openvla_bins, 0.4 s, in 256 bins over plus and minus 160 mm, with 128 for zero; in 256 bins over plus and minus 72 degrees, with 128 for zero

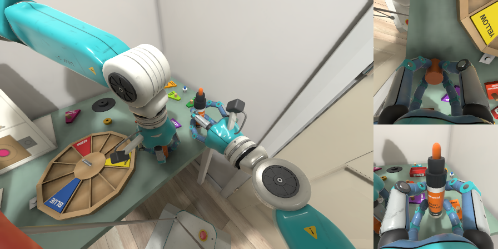R 35 -28 336, -49 -57 66, 67 24 71, 36, tips 0 -25 122, 25 0 122, 0 25 122, -26 0 122. L -68 71 341, 0 66 75, -98 15 -14, 21, tips 0 16 121, 19 0 122, 0 -18 122, -16 0 121. Base. Head 23 49. Camera 1108, 0 -66 -75

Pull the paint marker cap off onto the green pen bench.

128 128 128 128 128 128 44 128 128 128 129 128 128 128 128 128 128 128 128 128 130 130 128 128 128 12 129 128 127 127 128 126 129 129 126 129 127 127 128 128 128 128 128
